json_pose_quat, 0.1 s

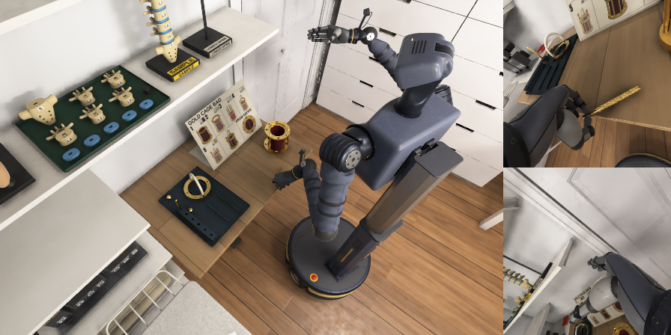R 601 -123 1373, 1 100 -4, 100 -1 -9, 96, tips 15 -12 123, 21 106 124, 4 106 125, -13 107 122, -28 104 102. L 307 226 832, 0 0 -100, -55 -83 1, 0, tips 18 -36 106, 19 -55 108, 7 -45 64, -10 -41 58, -22 -42 52. Base. Camera -243 752 2058, 48 -30 -82, -53 -85 0
{"right": {"position": [0.601, -0.123, 1.373], "rotation": [0.509, -0.533, -0.485, -0.471], "gripper": 0.096, "thumb": [0.015, -0.012, 0.123], "index": [0.021, 0.106, 0.124], "middle": [0.004, 0.106, 0.125], "ring": [-0.013, 0.107, 0.122], "little": [-0.028, 0.104, 0.102]}, "left": {"position": [0.307, 0.226, 0.832], "rotation": [0.003, 0.957, -0.289, -0.001], "gripper": 0.000, "thumb": [0.018, -0.036, 0.106], "index": [0.019, -0.055, 0.108], "middle": [0.007, -0.045, 0.064], "ring": [-0.010, -0.041, 0.058], "little": [-0.022, -0.042, 0.052]}, "base": [0.000, 0.000, 0.000]}

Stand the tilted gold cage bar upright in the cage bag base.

{"left": {"position": [0.307, 0.226, 0.849], "thumb": [0.018, -0.039, 0.105], "index": [0.019, -0.052, 0.106], "middle": [0.007, -0.045, 0.065], "ring": [-0.010, -0.042, 0.058], "little": [-0.021, -0.041, 0.052]}}
